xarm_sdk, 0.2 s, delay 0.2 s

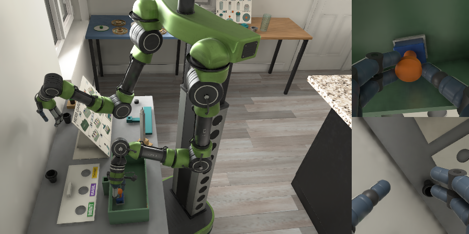R 552 -290 1038, -1 1 -100, -62 78 1, 46, tips 0 -32 145, 12 31 147, -12 31 147. L 393 113 861, -2 -4 -100, 64 77 -5, 22, tips 0 20 145, 12 -19 146, -12 -20 146. Base. Camera 613 828 1916, -44 -63 -64, -85 53 6
right.set_servo_cartesian([552.4, -290.3, 1037.7, 179.5, -0.1, -141.4])
right.set_gripper_position(311)
right.move_thumb(0.0, -32.1, 145.4)
right.move_index(11.5, 31.2, 146.8)
right.move_middle(-11.5, 31.2, 146.9)
left.set_servo_cartesian([393.4, 112.7, 860.7, -177.4, 0.8, 140.6])
left.set_gripper_position(150)
left.move_thumb(0.0, 19.9, 144.7)
left.move_index(11.5, -19.2, 146.0)
left.move_middle(-11.5, -19.8, 146.1)
base.move(0.0, 0.0, 0.0)

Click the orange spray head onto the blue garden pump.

right.set_servo_cartesian([564.3, -184.4, 999.1, 174.7, -1.9, -132.2])
right.set_gripper_position(219)
right.move_thumb(0.0, -27.0, 144.4)
right.move_index(11.5, 26.1, 145.8)
right.move_middle(-11.5, 26.1, 145.9)
left.set_servo_cartesian([392.4, 116.5, 888.3, -177.3, 0.7, 141.6])
left.set_gripper_position(237)
left.move_thumb(0.0, 27.8, 144.9)
left.move_index(11.5, -26.5, 146.0)
left.move_middle(-11.5, -27.1, 146.2)
base.move(-0.1, 0.0, 0.0)
